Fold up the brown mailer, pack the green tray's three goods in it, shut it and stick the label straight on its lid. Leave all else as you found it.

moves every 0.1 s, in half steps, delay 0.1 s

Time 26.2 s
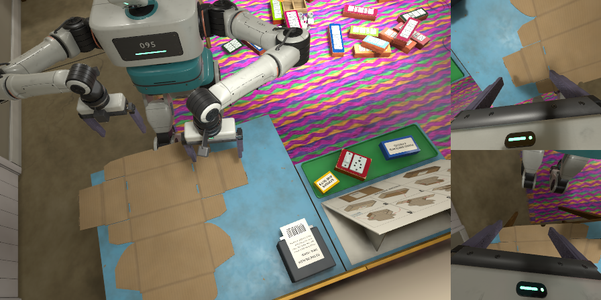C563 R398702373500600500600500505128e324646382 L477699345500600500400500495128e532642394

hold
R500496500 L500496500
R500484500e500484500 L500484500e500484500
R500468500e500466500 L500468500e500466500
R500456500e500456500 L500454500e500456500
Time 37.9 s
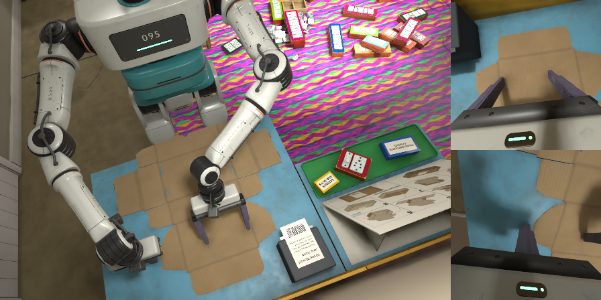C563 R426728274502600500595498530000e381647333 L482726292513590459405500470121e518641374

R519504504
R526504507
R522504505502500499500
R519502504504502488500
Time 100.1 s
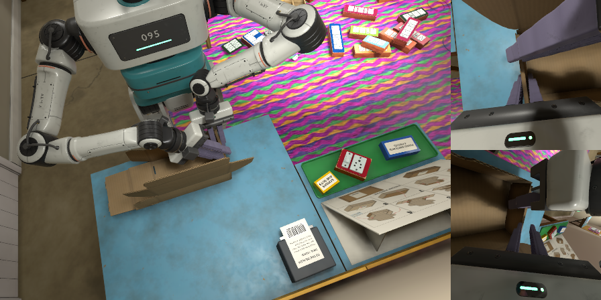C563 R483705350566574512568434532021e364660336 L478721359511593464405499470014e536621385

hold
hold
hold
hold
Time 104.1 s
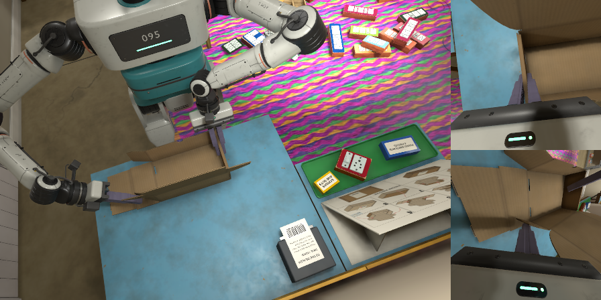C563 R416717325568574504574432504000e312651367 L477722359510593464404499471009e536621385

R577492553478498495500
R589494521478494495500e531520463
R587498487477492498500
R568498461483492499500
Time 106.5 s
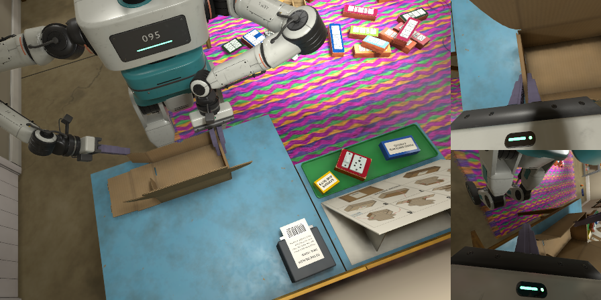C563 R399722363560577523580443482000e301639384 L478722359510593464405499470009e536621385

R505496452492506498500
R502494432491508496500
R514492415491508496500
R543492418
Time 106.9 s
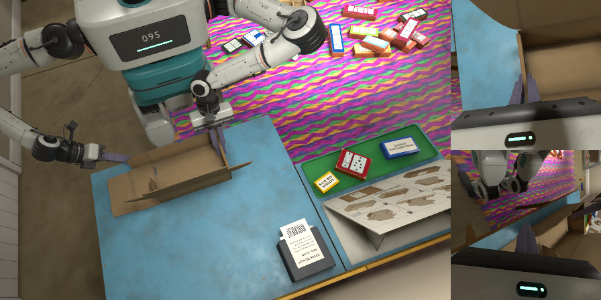C563 R401721350563576516578440481000e303642380 L478722359510593464405499469009e536621385

R571492433497504499500e538544433
R588494463500502500500e547542429
R594496495501498502500e549540435
R585498533503496501500e543532451
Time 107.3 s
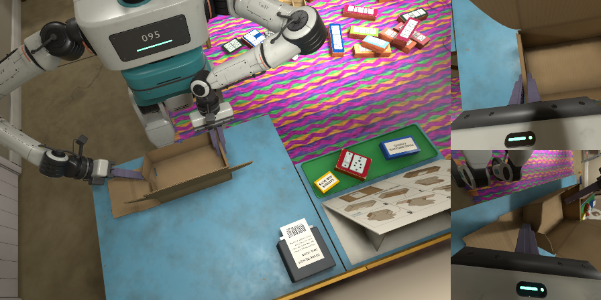C563 R417719339563576515578440481000e313652365 L478722359511593464405499469009e536621385

R569498560503496501500e530520469
R541500571504496502500
R515502569506496501500
R502502544
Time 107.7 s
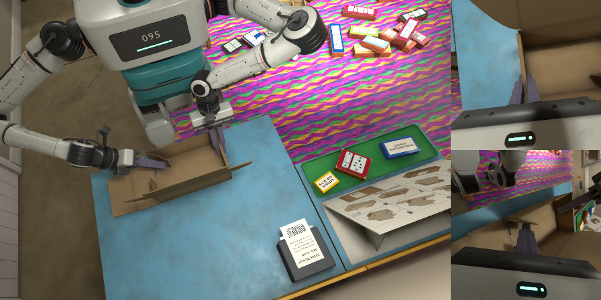C563 R430719352561577519579442482000e317655361 L478722359510593464405499470009e536621385

hold
R500500504
hold
hold
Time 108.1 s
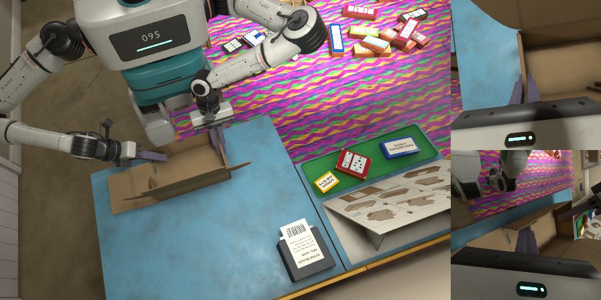C563 R430719355561577519579442482000e317655361 L478722360510593464404499471009e536621385

R490490480498500501500
R476482458494502502500
R454480444488500508500
R440484443486496511500
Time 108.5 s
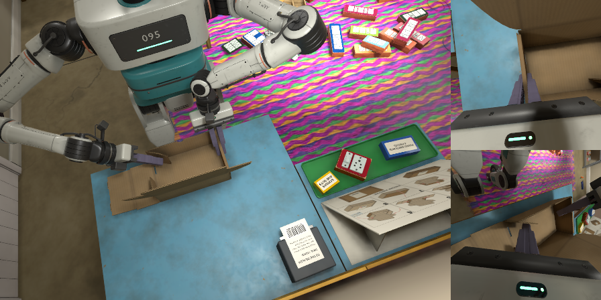C563 R424716348559579516581443484000e315652363 L478722359510593464405499470009e536621385

R440490455487494513500
R448498471490494511500
R470500486495496508500
R491500496498498504500
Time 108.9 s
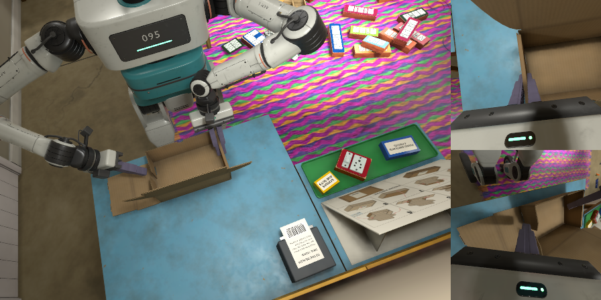C563 R414715341552584512585448491000e312649366 L478722359510593464405499470009e536621385

hold
hold
R500500500
hold
R488500493498496504500
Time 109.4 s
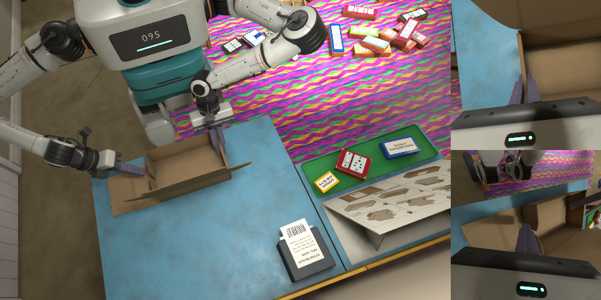C563 R414715341552585512586449492000e312649366 L478722359510593464405499470009e536621385

R468500480494490513500
R444502465490482525500
R421506451486476533500
R402510447484472539500
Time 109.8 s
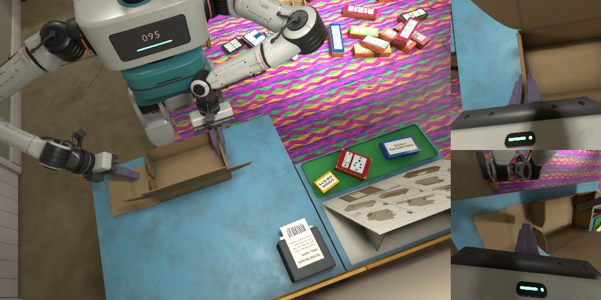C563 R402716333536593510593464507000e313648364 L478722359510593464405499470009e536621385

R390518451482472542500
R396522460483476540500e501486497
R415522467487482532500e497492502
R443524477491486523500
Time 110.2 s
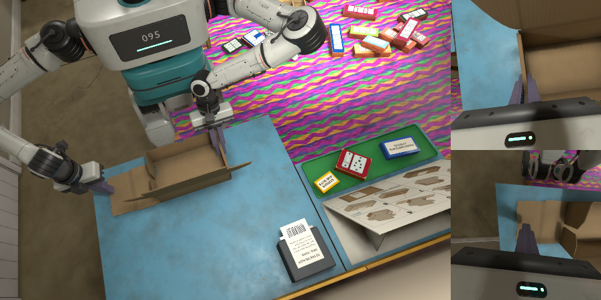C563 R383719325510599504596489525000e313646364 L478722359510593464405499470009e536621385

R472532489496492512500
R492534498499498506500
R501534502499500503500
R506524501
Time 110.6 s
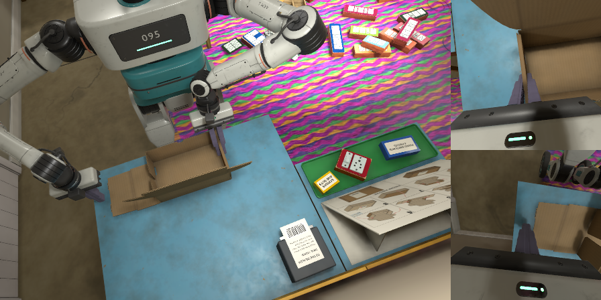C563 R377726323502600501595498530000e314648363 L478722359510593464405499470009e535621385

R504510500
R506502501
R512502504
R519502507
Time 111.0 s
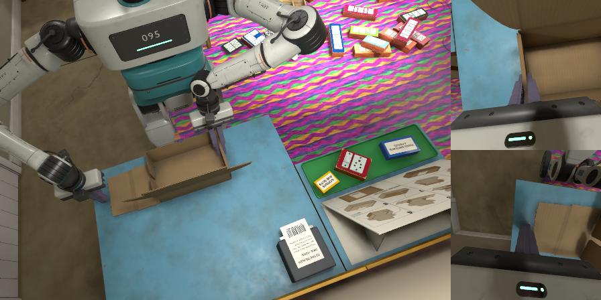C563 R378728323501600501595499530000e315649362 L478722359510593464405499470009e535621385

R521502508
R519502507502500492500
R513502506508504479500
R510500505513506468500
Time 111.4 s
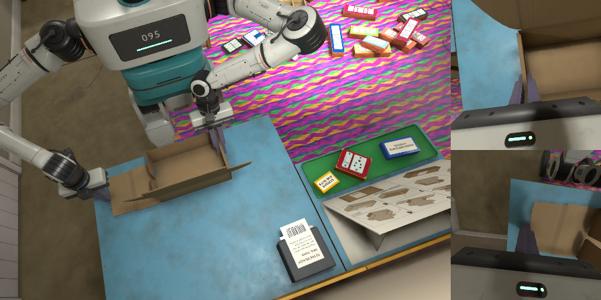C563 R381728324504600501595495529000e314649363 L478722359511593464405499470009e535621385

R509498506516508459500
R509498506518512458500
R509498506520516461500
R509496506523520462500
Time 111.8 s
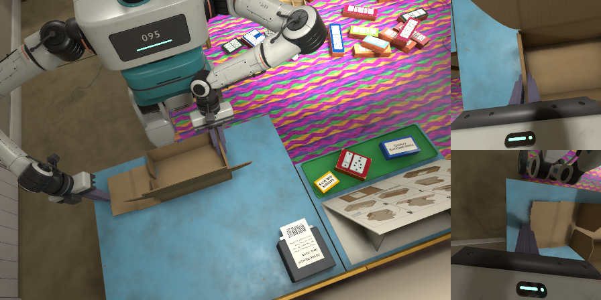C563 R381727324533594511592466520000e308646370 L478722359511593464405500470009e536621385

R510496505525522465500
R509496504524522468500
R509494504526522469500
R514494500531530478500
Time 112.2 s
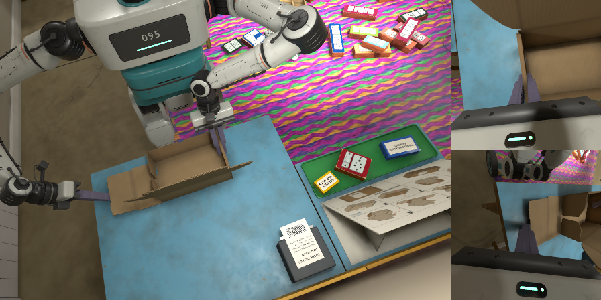C563 R382726324558579519581442497000e307647373 L478722359511593464405500469009e536621385

R522494498541542490500
R527496497551550498500
R524496497559552503500
R520496494563552502500
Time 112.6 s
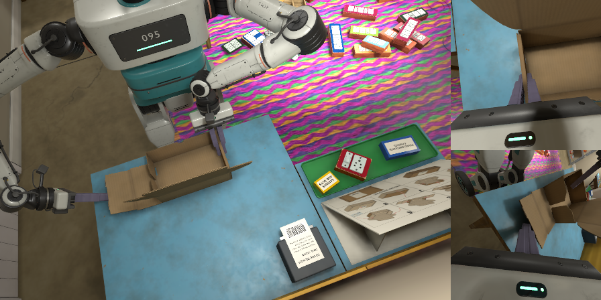C563 R386725324569568523569446453000e309650370 L478722359511593464405499469009e535621385

R519498493565550498500e515512479
R516502492565548498500
R517500489561544499500
R518500503547532499500
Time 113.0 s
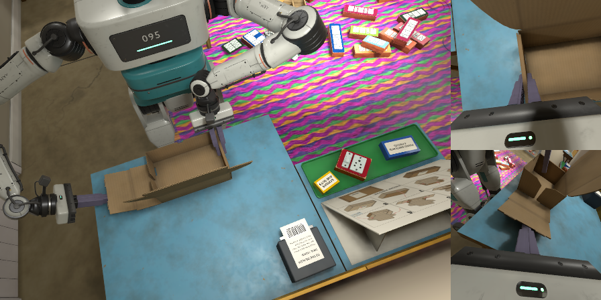C563 R390725323579556526543481412000e312653366 L478722359510593464405499469009e536621385

R522500519525516498500
R529502534511506498500
R532502539506504498500
R534502542506502498500
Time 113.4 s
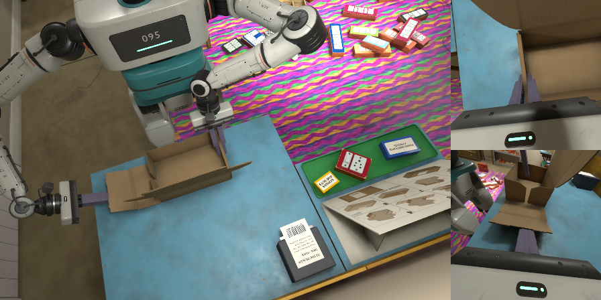C563 R394725326583551525531497405000e311652369 L479722360511593464405500470009e536621386

R541502545508498497500
R545496540497490495500
R520488506475484495500
R513476494457472492500
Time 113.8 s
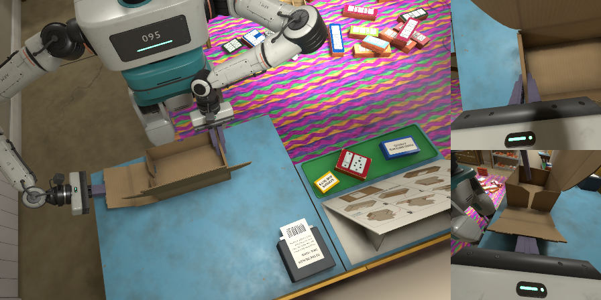C563 R400724333583550526533495406000e310652370 L478722359510593464404498471009e536621386

R518470491442462492500
R521468496434458490500
R525468503431456489500
R527470509434454490500
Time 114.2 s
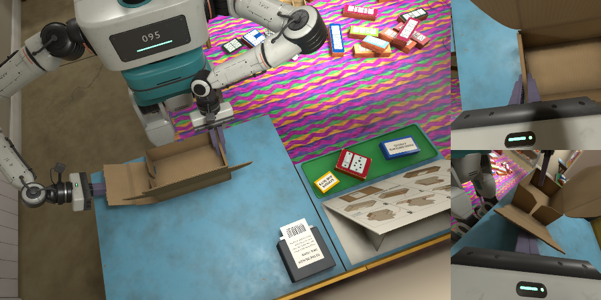C563 R404718331579555526555454430000e309650370 L478722359510593464405498470009e536621386

R528474511434452490500
R530478509436452489500
R533478510438452488500e507494488
R531480511446456490500
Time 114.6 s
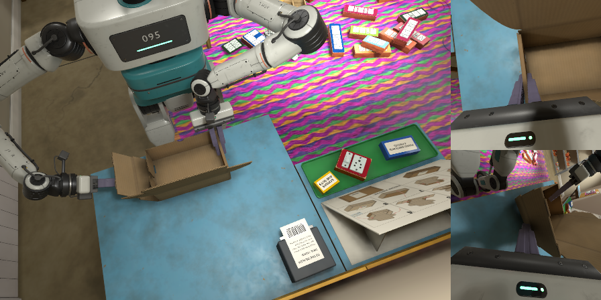C563 R410712333575562524566426484000e310649369 L478722359509593464404498471009e536621386

R525486510459466491500
R516492506475478495500
R507496503489490498500
R503498501
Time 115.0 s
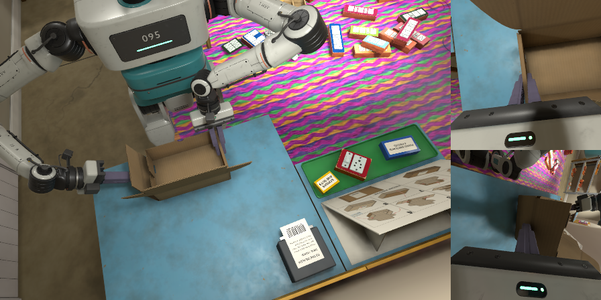C563 R415710335573564523562424519000e311649368 L478722359509593464404498471009e536621386

hold
hold
R501500502502500499540
R501500502502500499540
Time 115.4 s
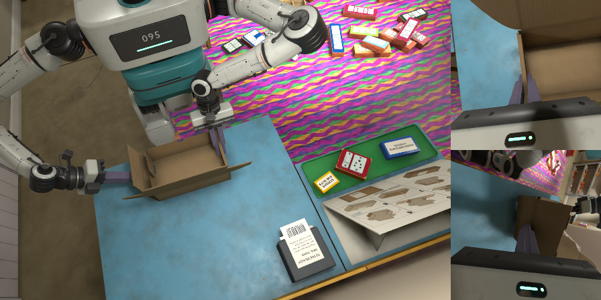C563 R415710335573564523561423520000e311649368 L478722359509593464404498471009e536621386

R501500502500500500540
R500500500500500500540
R500500500500500500535
hold
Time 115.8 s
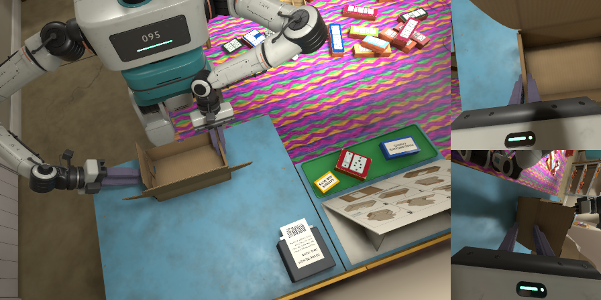C563 R415710335573564523561423519054e311649368 L478722359509593464405498470009e536621386

hold
hold
R512498504
R532498513500502500500
R541500519497502507500
